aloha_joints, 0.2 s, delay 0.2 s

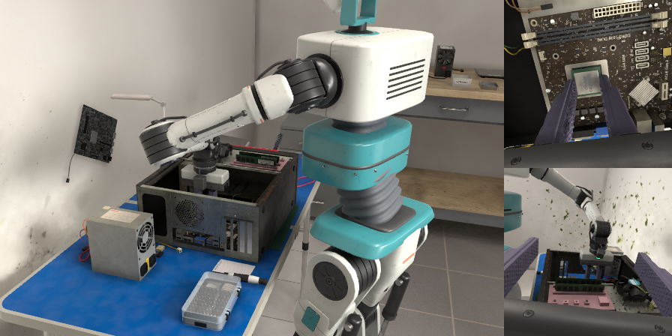R joints 88 53 -122 63 12 97 -120, 450 -224 353, -24 97 0, 97 24 0, 128. L joints 59 40 -89 100 -117 76 -4, 412 179 46, 0 0 -100, -92 -40 0, 30. Torso joints 393. Base. Camera -555 1032 739, 63 -68 -38, -73 -68 1
[1.025, 0.704, -1.550, 1.741, -2.049, 1.321, -0.067, 0.24, 1.537, 0.931, -2.133, 1.092, 0.206, 1.698, -2.101, 1.00, 0.393, 0.000, 0.000, 0.000]

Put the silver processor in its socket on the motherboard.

[1.012, 0.697, -1.555, 1.725, -2.060, 1.307, -0.063, 0.20, 1.537, 0.931, -2.133, 1.092, 0.206, 1.698, -2.101, 1.00, 0.393, 0.000, 0.000, 0.000]
